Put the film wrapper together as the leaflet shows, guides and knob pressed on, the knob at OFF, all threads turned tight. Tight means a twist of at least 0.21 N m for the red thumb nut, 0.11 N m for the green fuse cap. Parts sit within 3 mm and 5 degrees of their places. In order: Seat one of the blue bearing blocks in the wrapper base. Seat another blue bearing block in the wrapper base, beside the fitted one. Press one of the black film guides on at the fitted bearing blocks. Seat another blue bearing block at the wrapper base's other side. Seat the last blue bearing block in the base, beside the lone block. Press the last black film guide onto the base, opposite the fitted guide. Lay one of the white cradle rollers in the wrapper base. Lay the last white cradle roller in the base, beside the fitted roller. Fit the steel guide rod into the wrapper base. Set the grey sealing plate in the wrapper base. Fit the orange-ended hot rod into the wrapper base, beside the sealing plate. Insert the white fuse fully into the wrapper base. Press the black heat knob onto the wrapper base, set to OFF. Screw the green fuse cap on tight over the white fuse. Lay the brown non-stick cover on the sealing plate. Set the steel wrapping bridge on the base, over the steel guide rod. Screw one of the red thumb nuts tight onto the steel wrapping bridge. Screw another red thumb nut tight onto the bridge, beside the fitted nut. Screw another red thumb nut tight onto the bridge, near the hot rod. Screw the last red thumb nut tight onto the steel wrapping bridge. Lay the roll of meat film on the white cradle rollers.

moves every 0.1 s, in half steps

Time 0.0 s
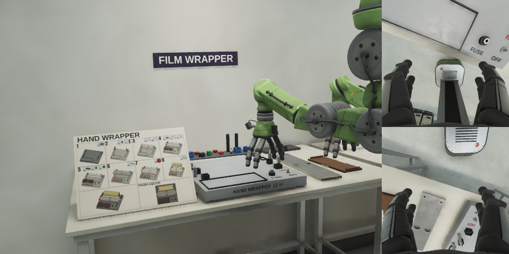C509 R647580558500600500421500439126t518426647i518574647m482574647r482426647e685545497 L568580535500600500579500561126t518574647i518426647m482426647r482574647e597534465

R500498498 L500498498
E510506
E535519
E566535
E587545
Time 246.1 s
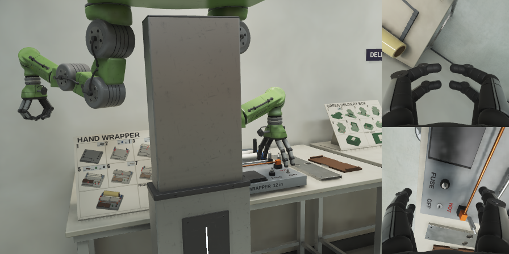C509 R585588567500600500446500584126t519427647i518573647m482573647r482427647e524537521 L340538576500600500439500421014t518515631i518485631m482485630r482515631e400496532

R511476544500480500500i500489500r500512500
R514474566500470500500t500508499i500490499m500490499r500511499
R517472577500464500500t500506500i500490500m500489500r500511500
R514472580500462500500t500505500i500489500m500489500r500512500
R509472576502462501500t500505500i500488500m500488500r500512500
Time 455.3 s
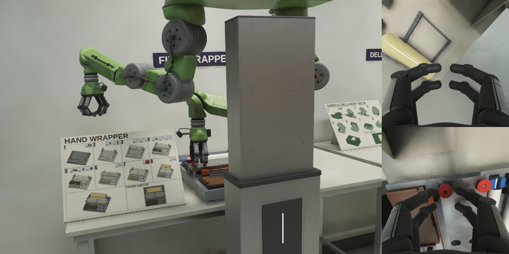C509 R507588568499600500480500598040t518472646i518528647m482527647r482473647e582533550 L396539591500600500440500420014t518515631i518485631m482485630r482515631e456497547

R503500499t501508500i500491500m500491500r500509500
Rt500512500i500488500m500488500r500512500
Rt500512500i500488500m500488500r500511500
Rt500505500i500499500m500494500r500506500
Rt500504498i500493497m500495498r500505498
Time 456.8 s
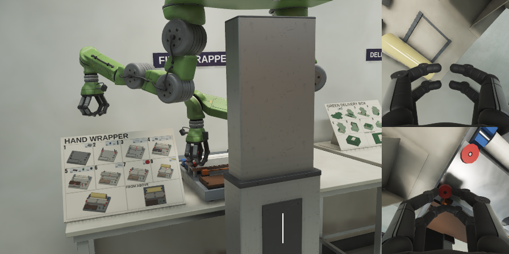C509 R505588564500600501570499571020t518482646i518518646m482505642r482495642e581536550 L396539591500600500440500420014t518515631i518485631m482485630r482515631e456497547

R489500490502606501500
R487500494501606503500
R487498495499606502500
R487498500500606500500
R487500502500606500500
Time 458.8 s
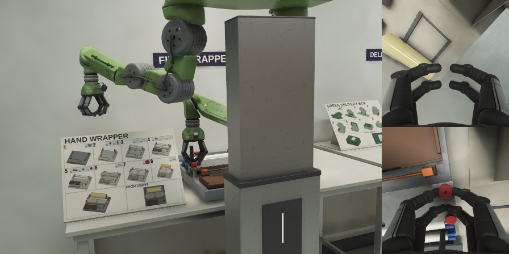C509 R502588572500600499400499494020t518483646i518519647m482505642r482495642e573547553 L396539591500600500440500420014t518515631i518485631m482485630r482515631e456497547

R518500498500606500500
R516500495500606500500
R517500493500602500500
R513500492502584501500
R508500494502560501500
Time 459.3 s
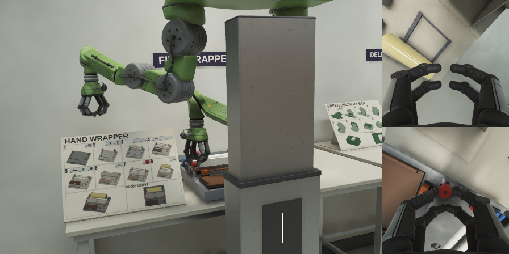C509 R506588571499600500430499572020t518483646i518519647m482505642r482495642e577550552 L396539591500600500440500420014t518515631i518485631m482485630r482515631e456497547

R505500498500532500500
R504500499500512500500
hold
R502500501
Rt500518493i500474489m500485492r500515492
Rt500506498i500491497m500495498r500505498
Rt500499500i500501500m500501500r500499500
Rt500499500i500501500m500501500r500499500
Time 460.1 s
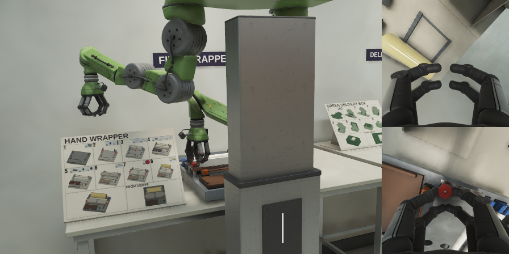C509 R506588570499600500437499578023t518481647i518519647m482506643r482494643e577550552 L396538591500600500440500420014t518515631i518485631m482485630r482515631e456497547

Rt500499500i500502500m500501500r500499500
Rt500499500i500502500m500502500r500498500
Rt500495500i500505500m500508501r500492501
Rt500490499i500507499m500516502r500484502
Ri500505500m500516503r500484503
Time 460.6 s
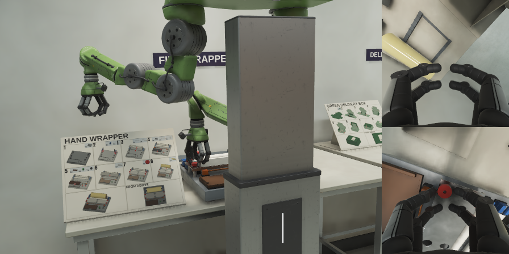C509 R506589571499600500437499578033t518475647i518524647m482514644r482487644e578550552 L396539591500600500440500420014t518515631i518485631m482485630r482515631e456497547

Rt500497500m500513502r500487502
R503498499500496500500
R500498500500478500500m500504501r500496501
R497498503500456500500t500501500
R494498506500428500500
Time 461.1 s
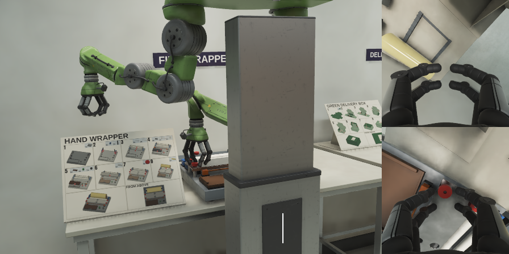C509 R505588571499600499421499562039t518472647i518527647m482527647r482473646e577550552 L396539591500600500440500420014t518515631i518485631m482485630r482515631e456497547

R489498507500408500500r500499500
R488498504500398500500
R487498502500394500500
R486500497500394500500
R487498494500396500500
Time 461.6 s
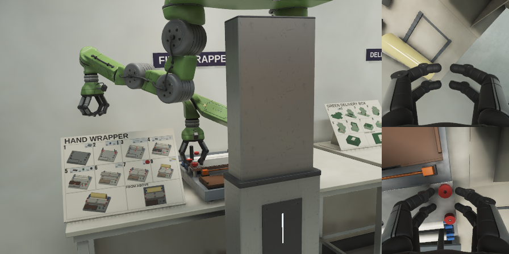C509 R501588572500600499402500482039t518472646i518527647m482527647r482473646e573547553 L396539591500600500440500420014t518515631i518485631m482485630r482515631e456497547

R488498492500396500500
R491498490500394500500
R491500489500394500500
R493498485500396500500
R495498484500396500500
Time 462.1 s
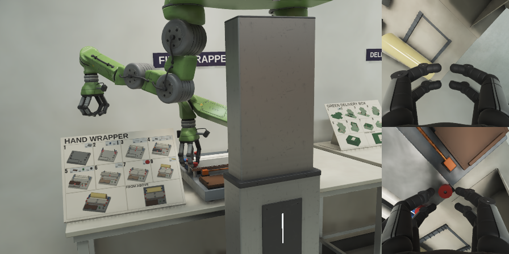C509 R498588569501600499468500405039t518472646i518527647m482527647r482473646e570545553 L396539591500600500440500420014t518515631i518485631m482485630r482515631e456497547

R499498483500396500500
R504500482500394500500
R506498483499396502500
R510500484500396500500
R511500485500396500500
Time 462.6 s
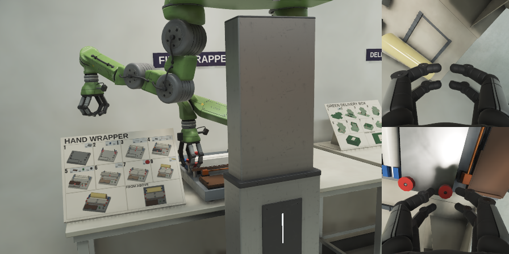C509 R499588565501600501560500420039t518472646i518527647m482527647r482473646e572542551 L396539591500600500440500420014t518515631i518485631m482485630r482515631e456497547

R513498487500394500500
R516498491500394500500
R519500494500396500500
R518500496500396500500
R518498498500396500500
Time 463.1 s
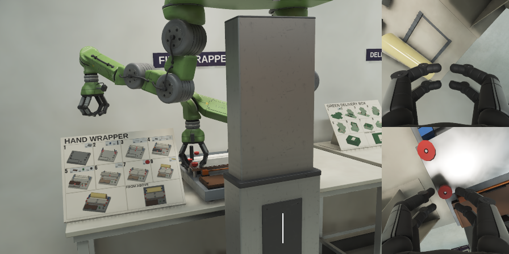C509 R502588563500600501600500504039t518472646i518527647m482527647r482473646e577540550 L396539591500600500440500420014t518515631i518485631m482485630r482515631e456497547

R519498500500394500500
R517498506500396500500
R516500508500396500500
R514500509500396500500
R511500510500394500500
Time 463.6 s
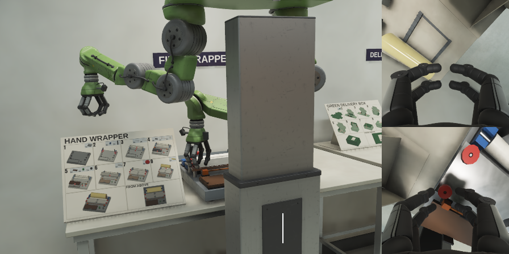C509 R506588565499600501554500584039t518472646i518527647m482527647r482473646e581537550 L396539591500600500440500420014t518515631i518485631m482485630r482515631e456497547

R510498514500394500500
R507498515500398500500
R504498512502418501500
R502500507502440501500
R501500504500468500500
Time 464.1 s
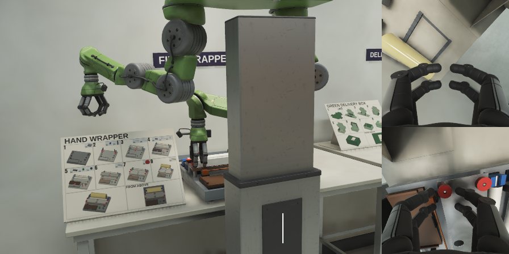C509 R507588568498600500483499598039t518472646i518527647m482527647r482473646e582534550 L396539591500600500440500420014t518515631i518485631m482485630r482515631e456497547

R502500501500488500500
R503498499500498500500
hold
Rt500503500i500497500m500497500r500502500
Rt500508500i500491500m500491500r500508500
Rt500512500i500487500m500488500r500512500
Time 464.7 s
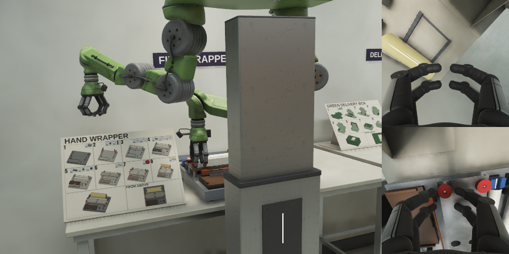C509 R507588569499600500480500598034t518475647i518525647m482525647r482474646e582534550 L396539591500600500440500420014t518515631i518485631m482485630r482515631e456497547

Rt500512500i500488500m500488500r500512500
Rt500499500i500498500m500494500r500505500
Ri500500499m500496500r500505500
Rt500511496i500484494m500490496r500510496
Rt500521492i500472488m500478489r500521490
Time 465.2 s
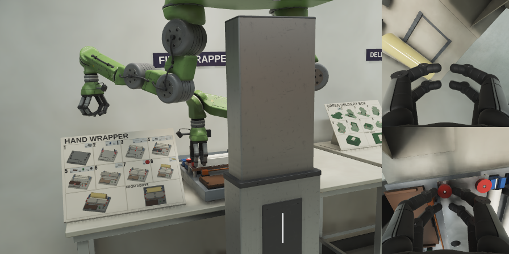C509 R507588569499600500481500598024t518479647i518519647m482513646r482487646e582534550 L396539591500600500440500420014t518515631i518485631m482485630r482515631e456497547

R503500499500504500500i500472488m500479489r500520490
R504500495500522500500t500520492i500472487
R503500491500544500500t500521491i500471486m500485492r500515492
R500500487500572500500t500522491i500470486
R499498485500594500500t500523490i500468484m500483490r500517491
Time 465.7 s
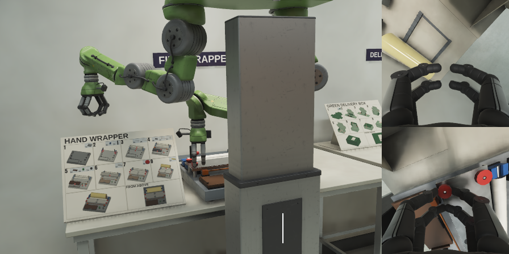C509 R507588568499600500503500600021t518481647i518518647m482505642r482494642e582535550 L396539591500600500440500420014t518515631i518485631m482485630r482515631e456497547

R497498484502602501500t500525489i500466482m500480488r500520489
R493500485502604501500
R490500486499606502500r500519489
R489498490499606502500
R488500492500606500500
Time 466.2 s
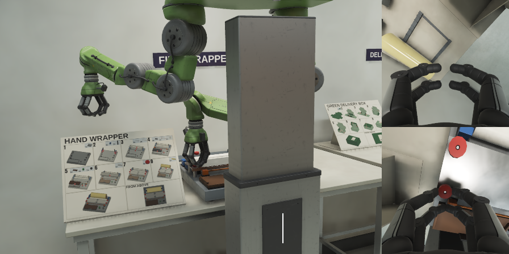C509 R504588564500600501588500548020t518482647i518518647m482505642r482494642e580539550 L396538591500600500440500420014t518515631i518485631m482485630r482515631e456497547

R487500495500606500500
R485500499500606500500
R487500502500604500500
R488500504500604500500
R489500507500604500500
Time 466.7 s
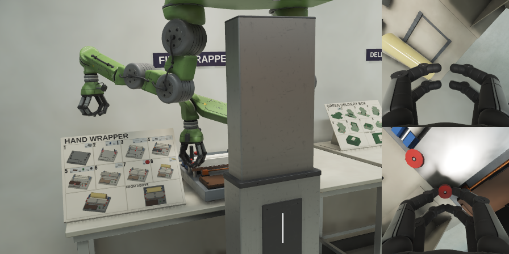C509 R501589563501600501593499464020t518482647i518518647m482505642r482494642e574541551 L396538591500600500440500420014t518515631i518485631m482485630r482515631e456497547

R490498509502606501500
R492500512502606501500
R495500513499606502500
R499498515499604502500
R501500515500604500500
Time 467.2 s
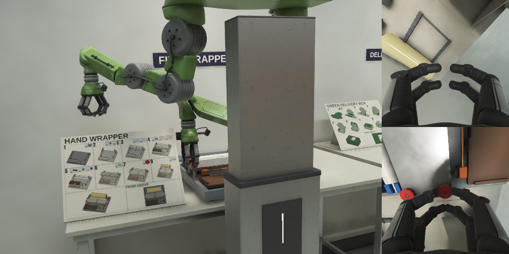C509 R498588567501600499513499401020t518482647i518518647m482505642r482494642e571544552 L396539591500600500440500420014t518515631i518485631m482485630r482515631e456497547

R503500516500604500500
R507500515502604501500
R510500514502606501500
R513500511500606500500
R516500510500604500500
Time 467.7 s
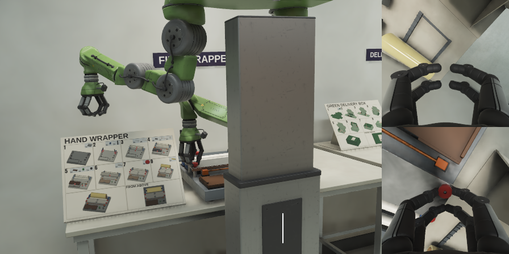C509 R499589571501600499433500426020t518482647i518518647m482505642r482494642e571546553 L396539591500600500440500420014t518515631i518485631m482485630r482515631e456497547

R517500506500604500500
R518500504502604501500
R519500500502606501500
R520500498500606500500
R519500494500604500500
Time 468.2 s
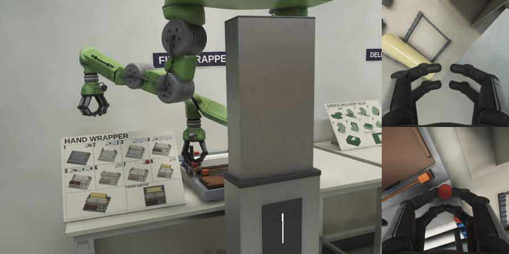C509 R503589572499600499403500523020t518482647i518518647m482505642r482494642e575549553 L396539591500600500440500420014t518515631i518485631m482485630r482515631e456497547

R518500491500600500500
R513500492500584500500
R511500493500562500500
R506500496500532500500
R503500497500512500500
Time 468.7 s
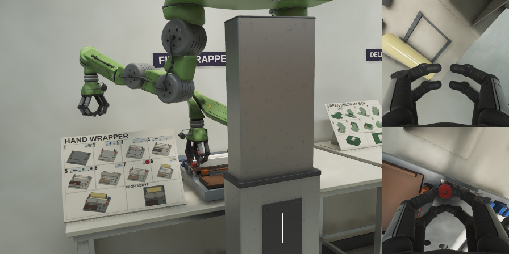C509 R506589570499600499437500577020t518482647i518518647m482505642r482494642e577550552 L396539591500600500440500420014t518515631i518485631m482485630r482515631e456497547

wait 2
Rt500518492i499473488m500485492r500515492
Rt500506498i500490497m500495498r500505498
Rt500499500i500501500m500501500r500499500
Rt500499500i500501500m500501500r500499500
Rt500499500i500501500m500501500r500498500
Rt500498500i500502500m500502500r500498500
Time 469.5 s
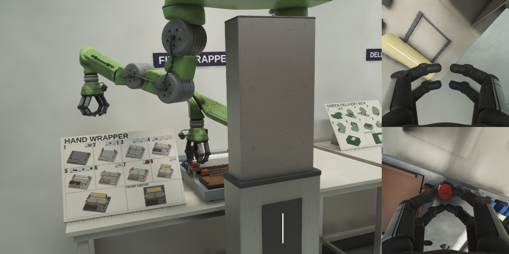C509 R506589570499600499438500578025t518479647i518521647m482507643r482492643e577550552 L396539591500600500440500420014t518515631i518485631m482485630r482515631e456497547

Rt500495500i500505500m500508501r500492501
Rt500490499i500509499m500516502r500485502
Rt500494500i500506500m500517503r500484503
Rt500498500
R503498499502496501500m500508502r500493502
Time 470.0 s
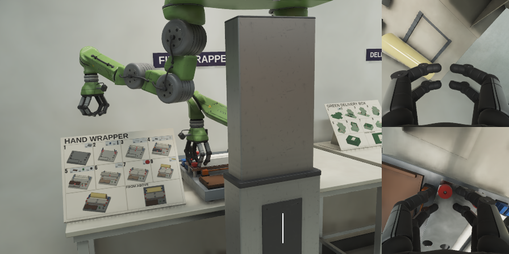C509 R506589570499600499437500578040t518472647i518528647m482524646r482476646e577551552 L396539591500600500440500420014t518515631i518485631m482485630r482515631e456497547

R499498502502478501500m500504501r500496501
R497498503500456500500
R494498506498428499500i500500499
R491500508500406500500
R488500504500398500500
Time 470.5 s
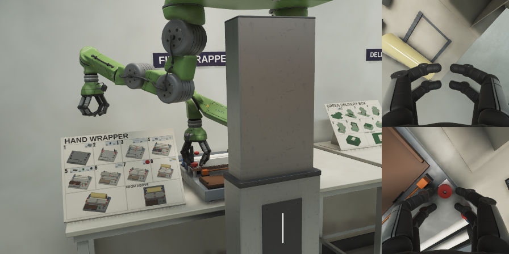C509 R504589572500600499404500529039t518473647i518528646m482527647r482473647e575549553 L396539591500600500440500420014t518515631i518485631m482485630r482515631e456497547

R487498500500396500500
R486498497500394500500
R487498495500394500500
R488498492500396500500
R489498490500396500500
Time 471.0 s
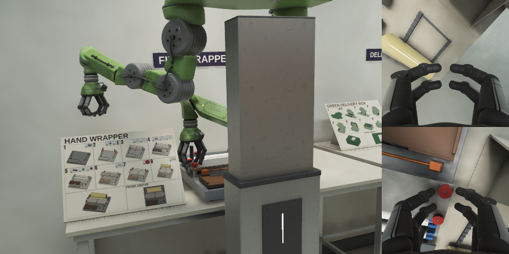C509 R500589571501600499421500438039t518473647i518528646m482527647r482473647e572547553 L396539591500600500440500420014t518515631i518485631m482485630r482515631e456497547

R491498489500396500500
R494498485500396500500
R498500482500394500500
R499500483500394500500
R501498484500396500500
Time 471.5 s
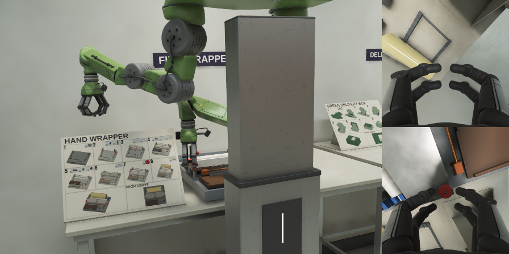C509 R498589567502600500506500400039t518473647i518528646m482527647r482473647e570544552 L396539591500600500440500420014t518515631i518485631m482485630r482515631e456497547

R506498483498396499500
R510498484500396500500
R511500485500396500500
R515500488500394500500
R516500491500394500500
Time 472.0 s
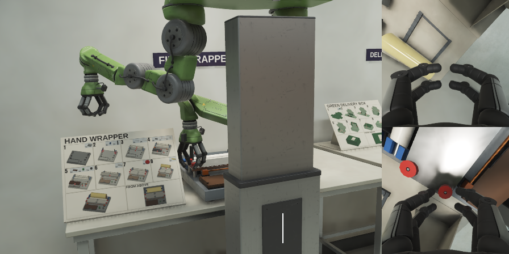C509 R500589564501600501586499449039t518473647i518528646m482527647r482473647e573542551 L396539591500600500440500420014t518515631i518485631m482485630r482515631e456497547

R518498491500396500500
R518498496500396500500
R519498500500394500500
R518500502500394500500
R518500504500396500500
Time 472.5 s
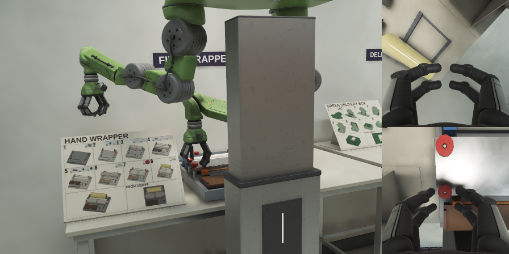C509 R504589564500600502591500542039t518473647i518528646m482527647r482473647e579540550 L396539591500600500440500420014t518515631i518485631m482485630r482515631e456497547

R514500507500396500500
R513498511500396500500
R513498511501396498500
R509498511500396500500
R506500515500398500500
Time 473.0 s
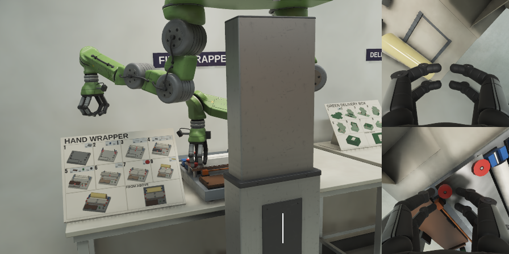C509 R507588566499600501528500596039t518473647i518528646m482527647r482473647e582537550 L396539591500600500440500420014t518515631i518485631m482485630r482515631e456497547

R504500512500416500500
R503498510500438500500
R503498503500468500500e497486501 Le499502502
hold
R501500498
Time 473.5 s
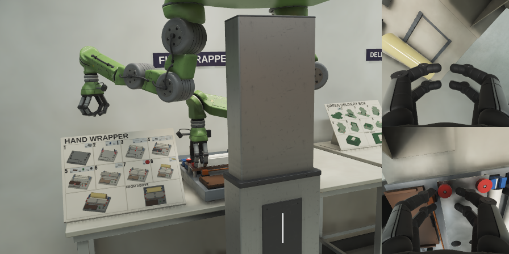C509 R507589569499600500481500598039t518473647i518528646m482527647r482473647e582533550 L396539591500600500440500420014t518515631i518485631m482485630r482515631e456497547

R503500499500500500500
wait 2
Rt500503500i500498500m500497500r500503500
Rt500509500i500492500m500491500r500508500
Rt500512500i500489500m500488500r500512500
Rt500511500i500489500m500489500r500512500
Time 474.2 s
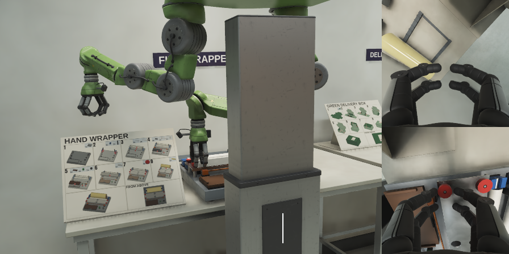C509 R507589569499600500481500598026t518480647i518522646m482520647r482479647e582534550 L396539591500600500440500420014t518515631i518485631m482485630r482515631e456497547

Rt500500499i500494500m500494500r500505500
Rt500503499i500499500m500499500
Rt500511495i500487495m500489495r500511495
Rt500521492i500476489m500477489r500523489
R501500498500504500500t500526488i500468483m500471483r500529483
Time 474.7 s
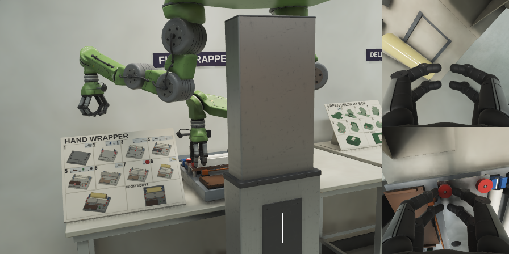C509 R507589568499600500481500598021t518482647i518519646m482507643r482493643e582534550 L396539591500600500440500420014t518515631i518485631m482485630r482515631e456497547

R501498496502522501500i500469484m500479488r500521488
R503498492502544501500i500468484
R500498487499572502500
R499498485499592502500
R496498486500602500500
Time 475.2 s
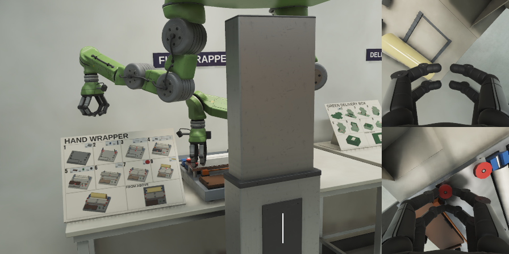C509 R507589566499600501529500596020t518483646i518518646m482505642r482495642e582536550 L396539591500600500440500420014t518515631i518485631m482485630r482515631e456497547

R493498485500606500500
R491498489502606501500
R489498490502606501500
R487498494500606500500
R487498495499606502500
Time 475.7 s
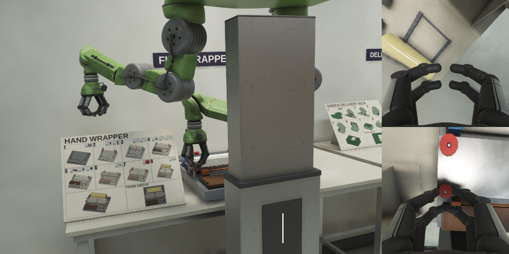C509 R504589563500600501592499539020t518483646i518519646m482505642r482495642e578539550 L396539591500600500440500420014t518515631i518485631m482485630r482515631e456497547

R487498500501606503500
R487498502502604501500
R488498504500604500500
R489498507500606500500
R490498509500606500500
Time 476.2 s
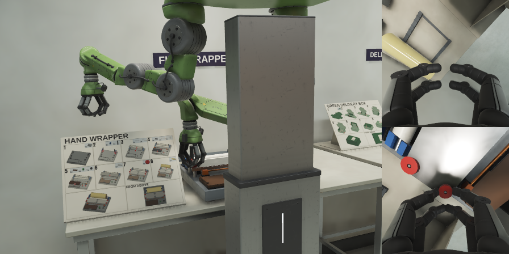C509 R499589564501600501579499438020t518483646i518519646m482505642r482495642e573541551 L396539591500600500440500420014t518515631i518485631m482485630r482515631e456497547

R494498511500604500500
R496498511502606501500
R499498515502606501500
R502498513499604502500
R504500514499604502500
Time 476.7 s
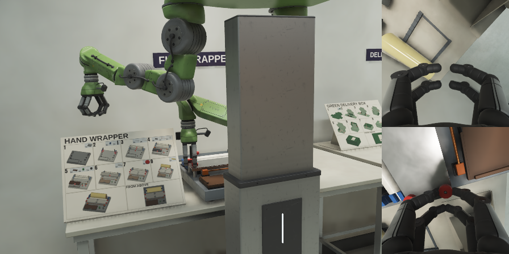C509 R498589568501600500504500400020t518483646i518519646m482505642r482495642e571543552 L396539591500600500440500420014t518515631i518485631m482485630r482515631e456497547

R508498513500606500500
R511498512500606500500
R511500510500604500500
R514500507500604500500
R517498506500606500500
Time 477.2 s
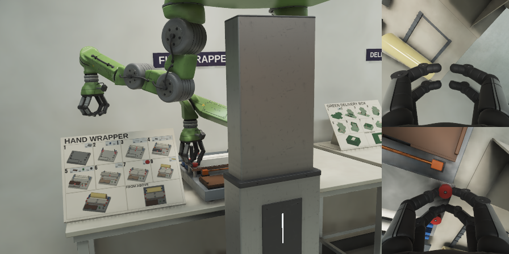C509 R500589572500600499415499448020t518483646i518518646m482505642r482495642e572546553 L396539591500600500440500420014t518515631i518485631m482485630r482515631e456497547

R518498502500606500500
R517500499500606500500
R516500497500604500500
R517498493500604500500
R516498491500602500500
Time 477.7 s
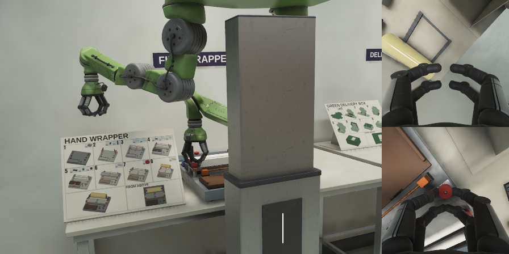C509 R504589572499600499409500541020t518483646i518519646m482505642r482495642e576549552 L396538591500600500440500420014t518515631i518485631m482485630r482515631e456497547

R511500491500584500500
R509500492500560500500
R506498496502534501500
hold
hold
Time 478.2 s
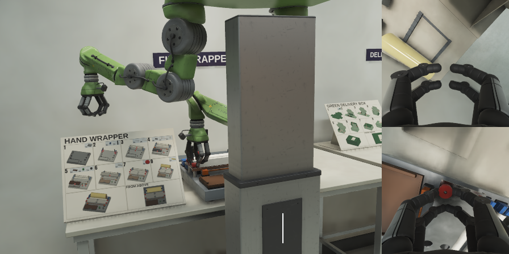C509 R506589570499600500437499578020t518483646i518518646m482505642r482495642e578550552 L396539591500600500440500420014t518515631i518485631m482485630r482515631e456497547

hold
Rt500512495i499483493m500490495r500510495
Rt500501500i500499500m500499500r500501500
Rt500499500i500501500m500501500r500499500
Rt500499500i500502500m500501500r500499500
R503500499t500499500i500502500m500502500r500498500
Rt500498500i500502500m500502500r500498500
Rt500492499i500508500m500514502r500487502
Rt501490499m500517503r500484503
